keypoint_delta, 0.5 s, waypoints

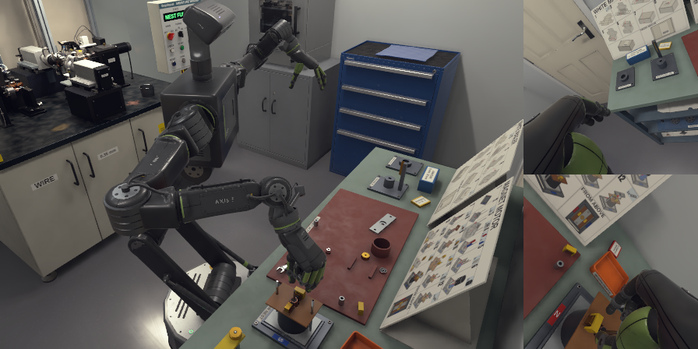R 81 647 570, -18 97 -13, 84 9 -53, 14, tips 15 26 124, 15 66 126, 6 43 74, -10 40 66, -22 40 59. L 166 469 1375, 0 100 0, -99 0 15, 96, tips 15 12 123, 21 -106 124, 4 -106 125, -13 -107 122, -28 -104 102. Base. Camera 775, -1 53 85, 100 1 0

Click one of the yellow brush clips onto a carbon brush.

R479501489547508513525502527t500507500i502487500m500500500r500500500l500500499 L498499500t500500500 B500500500
